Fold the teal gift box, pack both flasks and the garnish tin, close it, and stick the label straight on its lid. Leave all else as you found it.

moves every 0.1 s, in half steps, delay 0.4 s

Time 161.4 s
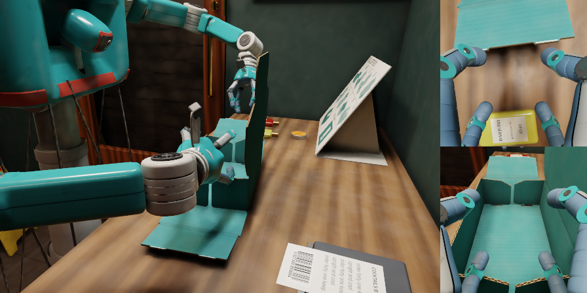C521 R494554385523518596568567471083t500452623i548500623m500548624r452500624e411541323 L515556483492584447412469464070t500542623i541500623m500458623r458500623e468486556

hold
Rm500511498r476500493
Rm500506499r485500495
Rm500504499r488500496 L500498500
Rm500502500r491500497
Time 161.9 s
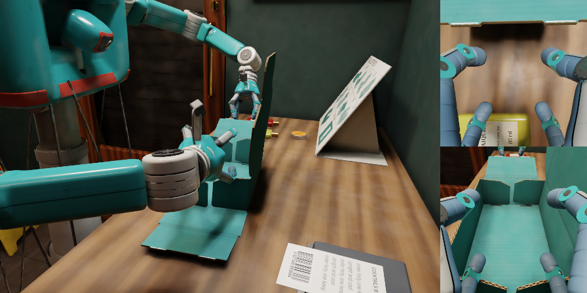C521 R495552385523518596568567471089t500452623i548500623m500555622r439500622e411540322 L516563484493583444416465459070t500542623i541500623m500458623r458500623e467491556

Rm500501500r493500498
Rm500499500r495500498
Rm500498500r497500499
Rm500498500r498500499
Rm500498501r498500500
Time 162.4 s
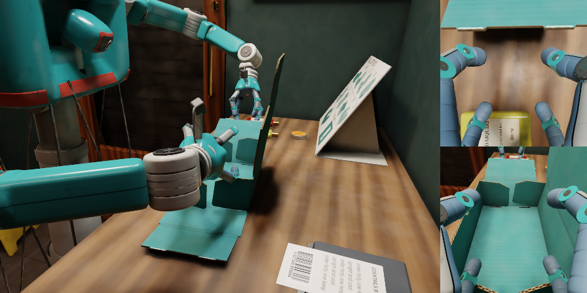C521 R495552385523518596569567471090t500452623i548500623m500555622r440500622e411540322 L516563484492583445416465459070t500542623i541500623m500458623r458500623e467491556

Rm500498501r499500500
Rm500498501r499500500
Rm500498500r499500500
Rm500498500r500500501
hold
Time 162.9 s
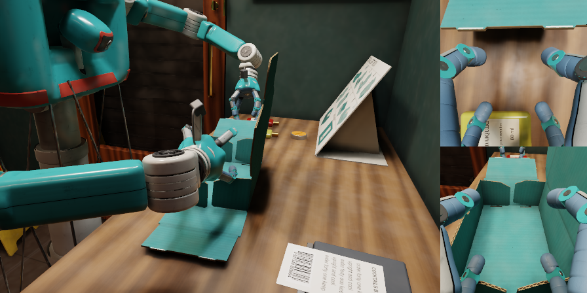C521 R494553385522518596568567471085t500452623i548500623m500551623r447500623e411541323 L516563484492583445416465459070t500542623i541500623m500458623r458500623e467491556

Rr500500501
hold
Rr500500499 L500500500
Rr500500499 L499512498497500499500
R497506499r500500499 L497524495t500501500i502500500m500499500r499500500
R497508499m500502500 L496526488496502500500
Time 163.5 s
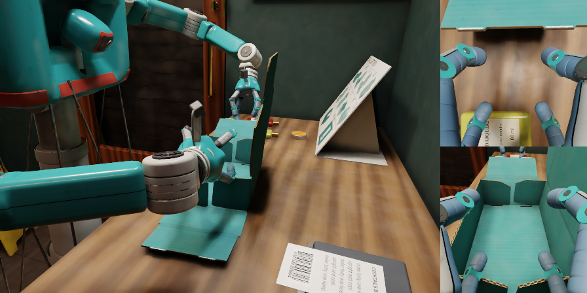C521 R494553385522518596568567471081t500452623i548500623m500547623r450500624e411541323 L516563484492583445416465459070t500542623i541500623m500458623r458500623e467491556

R497508499r499500500 L496522484494502501500t500503500i504500500m500497500r497500500
R497510499502500499500m500503500 L495514478491500500500i503500500m500497500r497500500
R496510500m500504500 L494506472489500501500t500503500i503500500m500497500r497500500
R496510500 L494498467488500502500t500504500i504500500m500495500r495500500
R497512499m500505500r495500500 L493492465488500502500i503500500m500497500r497500500
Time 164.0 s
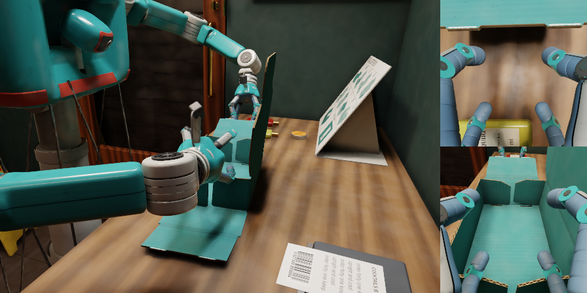C521 R494554385522518596569567472081t500452623i548500623m500546623r453500623e411541323 L515568482492581442415464461071t500543623i543500623m500458623r458500623e467494555

R496512500 L493488465488502502500t500506500i507500500m500493500r493500500
R496512500m500506499r493500499 L494486467488502504500t500503500i504500500m500497500r497500500
R497512499500500500500m500507499 L497488477490500503500t500505500i505500500m500495500r495500500
Rr491500499 L497492486494500501500
R498512501m500508499r489500499 Lm500497500
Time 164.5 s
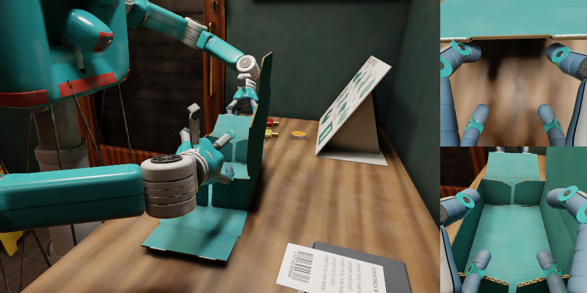C521 R494554385522517596569567472080t500452623i548500623m500545624r456500623e410541323 L513568473490574433416458466082t500548623i548500623m500452623r452500623e467500553

Rm500509499r488500499
Rr487500499
Rm500510499r486500499
Rr486500499
Rm500510499r485500499
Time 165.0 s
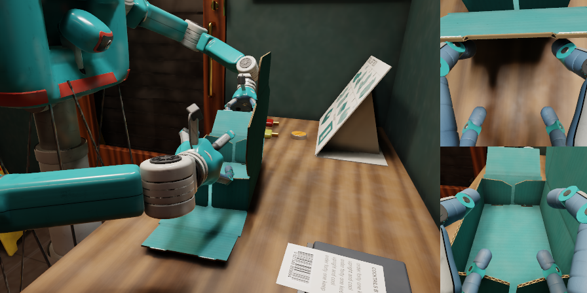C521 R493554385522517596569566472080t500452623i548500623m500545623r457500623e410541323 L512566469489570430417455468092t500553623i552500623m500448623r448500623e467502552

Rm500511499r485500499
Rr484500499 L502500499
Rm500511499
Rm500511499r484500498
Rm500511499
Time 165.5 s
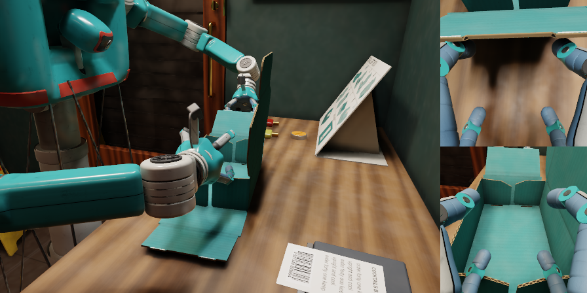C521 R494554385522517596569566472081t500452623i548500623m500546623r455500623e410541323 L512566469489570430417455468092t500553623i552500623m500447623r448500623e467502552

Rm500511499
R495516498500500500500m500511499 L500492491
R493518499m500511499r484500497 L496482475498500501500e509490495
R493520499500500500500m500511499 L491478459492502502500e510496490
R493522499 L488480449488502502500
R493522499500500500500 L488484445484502504500
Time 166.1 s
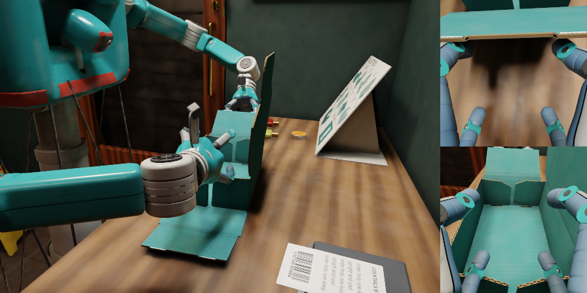C521 R494554385523517596570566472082t500452623i548500623m500547623r454500624e410541323 L512566469489570430417455468092t500553623i552500623m500447623r448500623e468502552

Rr481500497 L487486443480502504500
L488490445480500504500i501500500
Rr479500497 L491492450482500505500
L491494459488502502500
Rr478500497 L494494469492502502500
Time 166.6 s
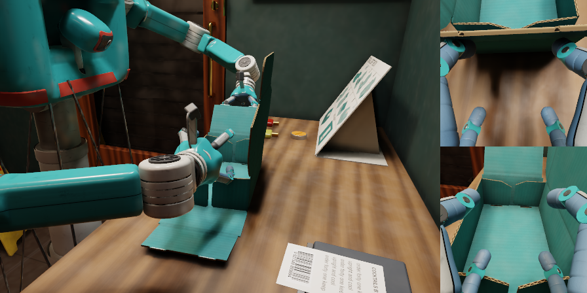C521 R493554385523516596571565472083t500452623i548500623m500548624r456500623e410541323 L509561456486561422417449475092t500553623i552500623m500447623r448500623e470505548

L496496480494500501500
Rr477500496 Li502500500
Rm500509498r477500496 Li501500500
Rr476500496
hold
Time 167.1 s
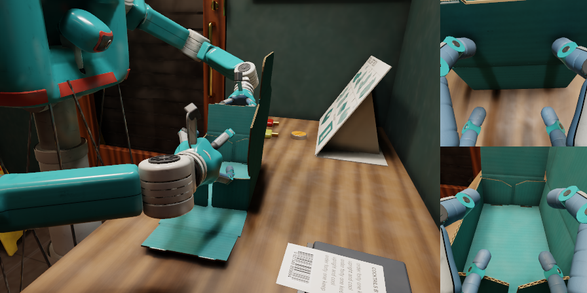C521 R493554385523517596571565472083t500452623i548500623m500548624r456500623e410541323 L507560446484551416419445482092t500553623i553500623m500447623r448500623e470511543

Rr475500495 L500498491
L496500475498500501500
Rr474500495 L492504464
Rm500509499 L493508465
Rr474500495 L495508471504500500500
R495520498499500503500r473500495 L496508475508498498500
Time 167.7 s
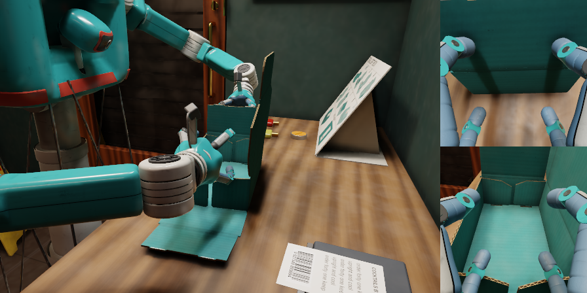C521 R493554385523517596571565472083t500452623i548500623m500548623r455500624e410541323 L507560444484551415419445482092t500553623i553500623m500447623r448500623e470511543

R495520498500500504500 L497510481512498498500t500499500i499500500m500501500r501500500
R495518498501500506500 L498510488519498497500e526468488
R495516498501500506500r474500494 L498508492522498495500t500498500i497500500m500503500r502500500
R496516500501500506500 L500508496519498494500t500494500i492500500m500509500r508500500
L501506497514498497500t500490500i487500500m500513500r512500500
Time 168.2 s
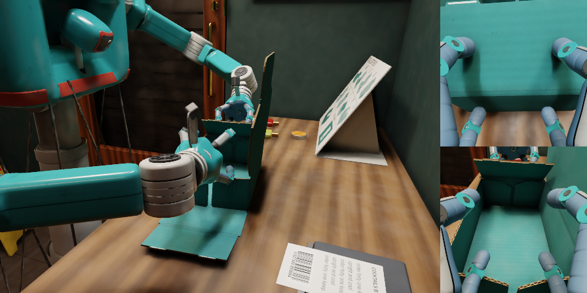C521 R493554385523517596570565472083t500452623i548500623m500548623r454500624e410541323 L505562437485553417419445480092t500553623i553500623m500447623r448500623e473512538

Rr479500494 Lt500499501i501500500m500499500r499500500
Rm500509500r480500495 L500500500504500498500m500495500r496500500
Rr481500495 L499500498m500492500r493500500
Rm500508500r482500496 Lt500501500m500496500r496500500
Rr483500496 Lr499500500
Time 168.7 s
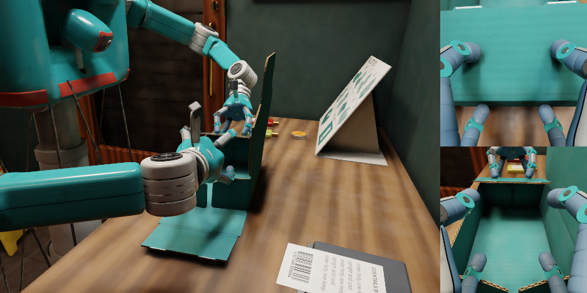C521 R494553385522517596568568472083t500452623i548500623m500548623r448500623e410541323 L505565436487566426417452471082t500550623i545500623m500455623r454500623e478505535

hold
Rr484500496
R493518499502500504500m500507499r485500497
R493518499503500505500r485500497 L499500498505500497500t500499500i499500500m500501500
R493518499501500506500r486500497 L500502496521498493500t500493500i490500500m500510500r509500500
L499502494534496486500t500486499i481500498m500519498r519500498
Rr487500497 L501502493534496484500t500477497i470500495m500530495r530500495
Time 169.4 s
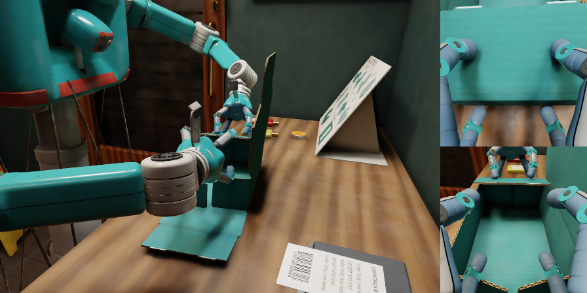C521 R494553385522517596568568472083t500452623i548500623m500549624r449500623e410541323 L505565436487566426417452471090t500551623i551500623m500448623r448500624e479504535

R494516501m500508498r487500498 L503504494533494485500t500477496i474500494m500526494r527500494
Rr487500498 L502504492530494484500t500486498i489500498m500514497r514500497e526460456
Rm500509498r488500498 L500502487525496484500t500496499i499500500m500504499r505500499
Rr488500499 L498502488519498490500t500503501i507500502m500497501r498500501
Rm500510499 L499502489512498493500t500508502i514500503m500490502r491500502
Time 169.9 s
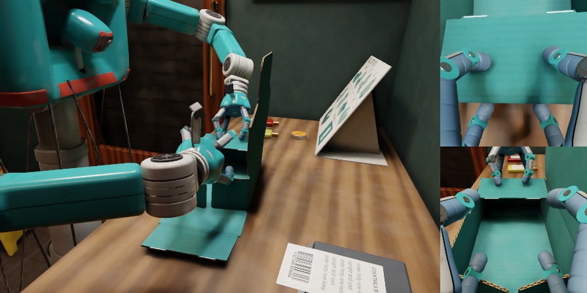C521 R494553385522517596567569472082t500452623i548500623m500547624r450500623e411541323 L505566436498584446414471459055t500536622i528500620m500468622r467500622e486492528

Rr489500499 Lt500510502i516500503m500487502r489500502
Lt500509502m500488502r489500502
Rm500511499 Lt500507501r492500501
Rr490500498 Lm500497500r497500500
hold
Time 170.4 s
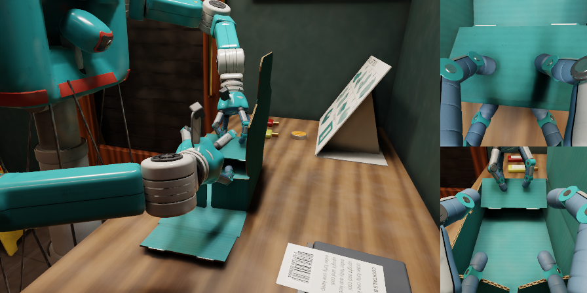C521 R494553385522517596567569472081t500452623i548500623m500546623r450500623e410541323 L506566435507591459413486453057t500536622i533500622m500466622r465500622e489487522

Rm500512499 Lr501500500
Rr490500499 Lr501500500
Rr490500499 L500500500502500499500t500498500i497500500m500503500r503500500
L503504501506500494500t500495500m500504500r504500500
Rm500512499r491500499 L503510501511500492500i495500500m500505500r505500500
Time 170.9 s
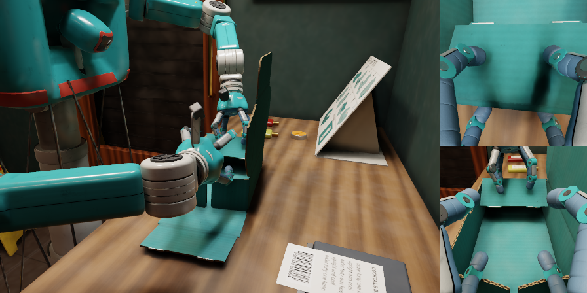C521 R494554385522517596567569472081t500452623i548500623m500546623r451500623e410541323 L505567434507591459413486453073t500544623i542500623m500457623r457500623e489487521

L504512500512498489500i495500500m500505500r505500500
Rm500512499 L506514499512498489500t500495500i495500500m500505500r505500500
Rr491500499 L506514499513498491500t500495500i495500500m500505500r505500500
Rm500512499 L505516502512496493500t500495500i496500500m500505500r505500500
Rm500513499 L504516503511496494500t500497499i497500499m500503499r504500499
Rr492500499 L505518504512496496500t500494498i491500497m500508498r509500497e504502478
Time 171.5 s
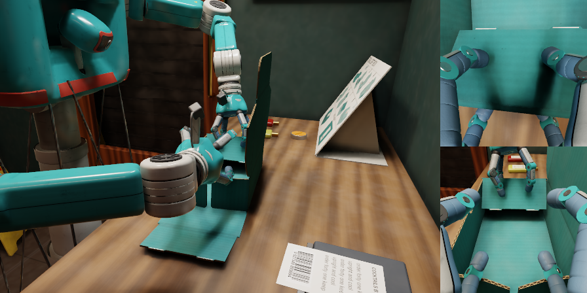C521 R493554385522517596567569472082t500452623i548500623m500547623r451500623e410541323 L506569434513593466413494452066t500542624i537500623m500462623r462500624e490488517

L505518504510494497500
L504516503510494497500t500492499i490500498m500509498r509500498
L500518504510496497500t500492499i491500498m500508498r508500498
L501516502511496499500t500492499i490500498m500508498r508500498
Rm500512498 L501510502t500492499i489500497m500509498r509500498
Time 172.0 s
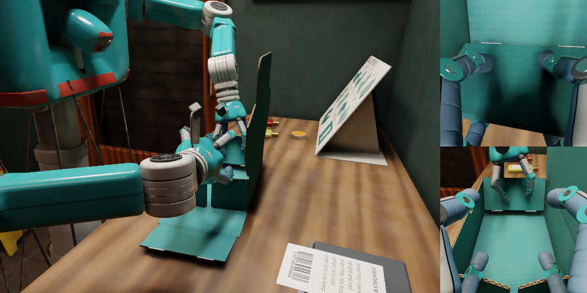C521 R493554385522517596567569472082t500452623i548500623m500548624r452500623e410541323 L507573435518595475414503449056t500538623i532500623m500468622r468500623e491489513

Rr492500499 Lt500502502i507500503m500492503r491500503
L501500502t500504502i510500503r488500504
Lt500501502i507500503m500492504r492500504
Rr492500499 Li500500501m500499501r498500501
Lt500490497i485500495m500514495r515500495
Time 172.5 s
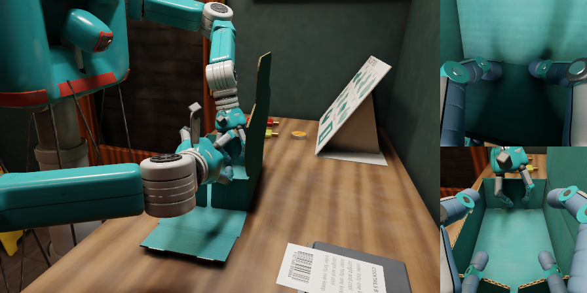C521 R493554385522517596567569472082t500452623i548500623m500548624r452500623e410541323 L507577436521596484416509447034t500527621i523500620m500479620r479500620e491490509

Lt500482492i472500487m500527487r528500487
Rr492500499 Lt500476487i466500480m500533480r534500480
Rm500513497 Lt500485492i476500487m500522488r522500487
Lt500492496i483500490r517500490
Lt500492496i481500489m500517490r518500489
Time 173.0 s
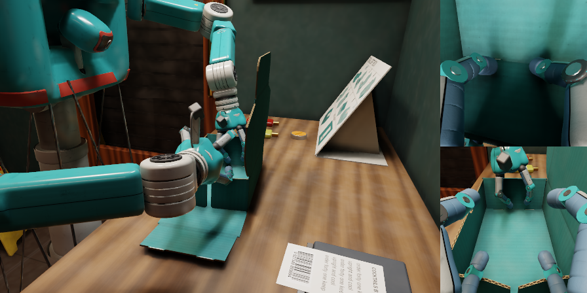C521 R493554385522517596567569472082t500452623i548500623m500547624r452500623e410541323 L507577436521596484416509447034t500525622i524500622m500478621r477500622e491490509

Rm500514498 Lm500517489
Li481500488
hold
Rm500515498
hold
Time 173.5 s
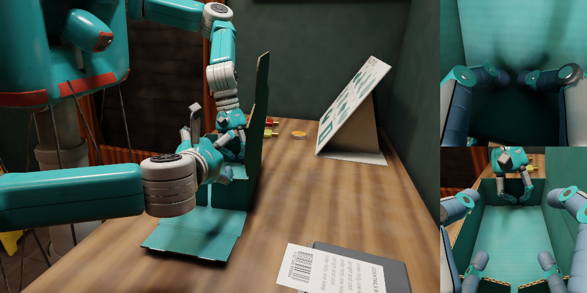C521 R493554385522517596567569472081t500452623i548500623m500546623r452500623e410541323 L508577437521597484416510446013t500514618i514500618m500488618r487500618e491490509

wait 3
Rm500516498
hold
hold
Rm500516498
hold
hold
Rm500516498 L498494496488498495500t500494497i484500490m500515491r515500491
L498492496476496490500t500498498i488500493m500510494r511500494
L498492496470496491500t500500499i491500495m500507496r507500496
Rm500515498 L498492496470496491500t500501500i493500496m500504498r505500498
L500494496476496493500t500501500i494500496m500501499r503500499
L500498496481496494500t500502501i494500496m500499500r502500500
L500502496486498496500t500502501i495500497
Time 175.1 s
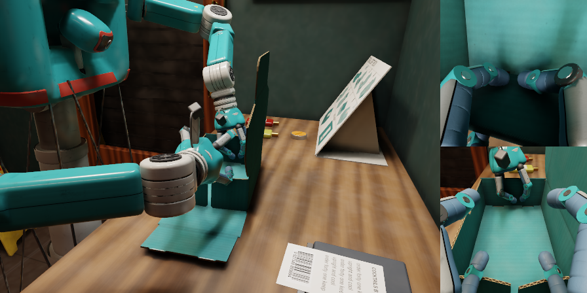C521 R493554385522517596567569472083t500452623i548500623m500548623r452500623e410541323 L508577437526594475417508444013t500515618i515500619m500488618r487500618e490492513

L500506496489498497500t500502501i496500497r503500499
Rm500514498 L501512497492498498500i496500498m500499501r503500500
L501516497492500498500t500501501i497500498e492518507
L501516497492500498500r503500501e494514506
Rm500513498 Le494516506
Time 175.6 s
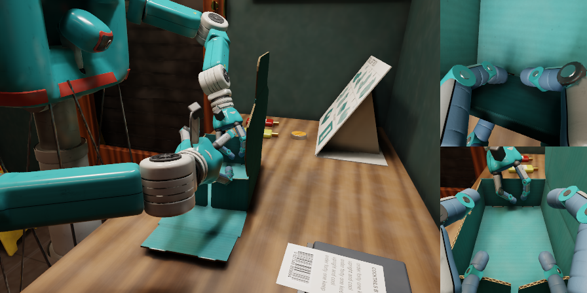C521 R493554385522517596567569472083t500452623i548500623m500548624r452500623e410541323 L508577437531587462419503441018t500519619i517500620m500487618r483500618e487497522

hold
hold
Li497500498m500499500r503500501
Rm500512498
hold
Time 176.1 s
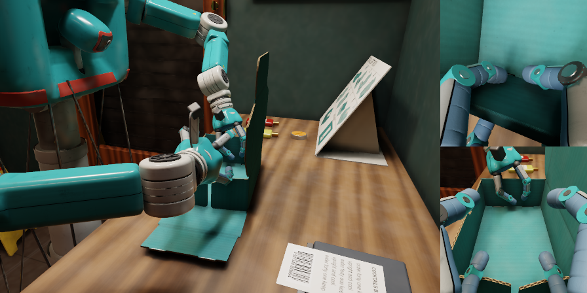C521 R493554385522517596567569472084t500452623i548500623m500549624r452500623e410541323 L508577437532586461420503440021t500520620i517500620m500486619r483500617e487497522

L501520497t500501500i498500499m500498501r501500502
L501524497i499500499
L501528497m500498501r500500502
Rm500511498 L499530498
L499528498
Li499500500r501500503
Lm500499500
Rm500511498r492500498
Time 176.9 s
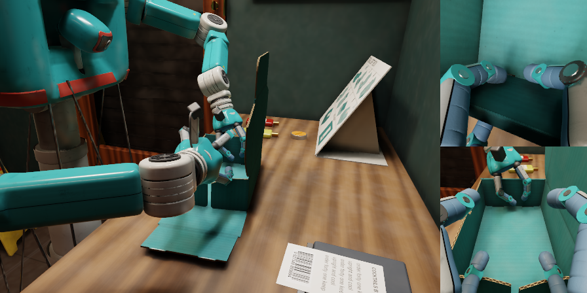C521 R493554385522517596567569472083t500452623i548500623m500549624r452500623e410541323 L508577436532586461420502440024t500522621i518500620m500484619r482500617e486498522

L499526498
hold
Rr491500499 L499524498
L499516498
L499504498
L499496498
Rr490500500 L499490498t500501500i500500499r502500499
L499490498t500501500i500500499r501500499
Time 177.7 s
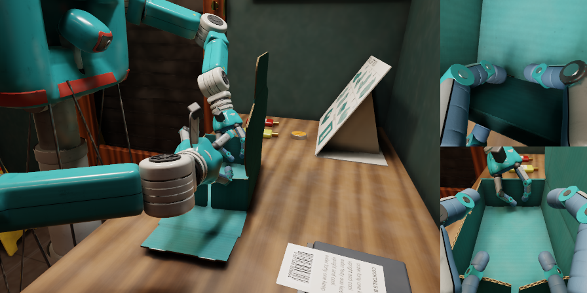C521 R493554385522517596567569472083t500452623i548500623m500548623r453500622e410541323 L508578436532586461421502439026t500522621i518500620m500483620r480500619e486498522

L499490498i501500500r501500499
L498490501t500501500i501500500m500498500r501500499
L498486501m500499500
L496478500t500502500i502500500m500497500r500500499
L492466502t500504500i504500500m500496500r497500499e504476507
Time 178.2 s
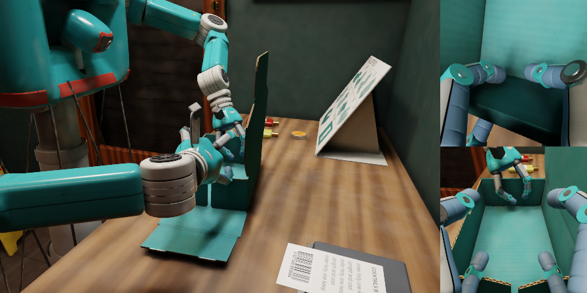C521 R493554385522517596567569472082t500452623i548500623m500547623r452500623e410541323 L508576436533585459420502440026t500523621i519500620m500483620r478500621e486498523

L487448505t500502500r497500499e505462513
Rm500513499 L481432506t500502501i505500501m500495501r497500500e504458516
Rr492500499 L477426508t500503502i506500502m500493503r495500502e503452519
L480428509t500504502i507500502m500492503r495500502
L488454504i506500502m500493502r495500502
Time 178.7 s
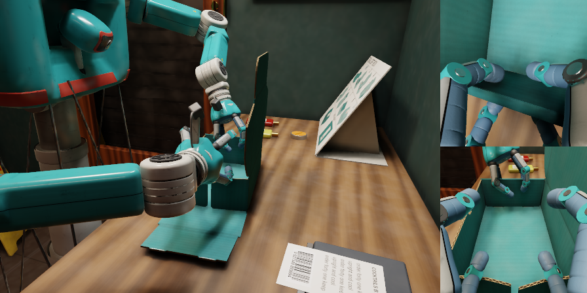C521 R493554385522517596567569472082t500452623i548500623m500547623r452500623e410541323 L506570437533585458420502440032t500526621i521500620m500480619r477500620e486495525

Lt500503501m500495501
hold
Lr498500501
Li501500500
hold
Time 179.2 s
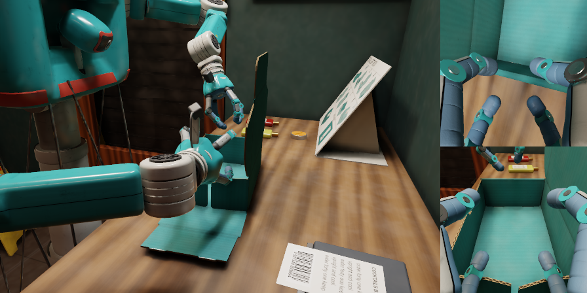C521 R493554385522517596567569472082t500452623i548500623m500548624r452500623e410541323 L502554438533585459420502440045t500530623i529500623m500471622r471500622e487484529

R499506498 L499498494506512499500t500503500i504500500m500496500r497500500
R500494496 L497496481517534498500
R500482491498498501500m500512498 L495494471523548497500t500506500i506500500m500494500r495500500
R499474485495496498500 L494492467528552496500t500504500
R493474474479490491500t500503500i498500500m500497500r504500500 L492492468528554496500t500506500i506500500m500494500r494500500e518454433
R484482458458484482500m500488501r506500500 L490492469527554495500e515456435
R478488446442478477500t500505500i495500500m500485501r512500500 L490494469527552495500t500506500i506500500m500494500r493500500
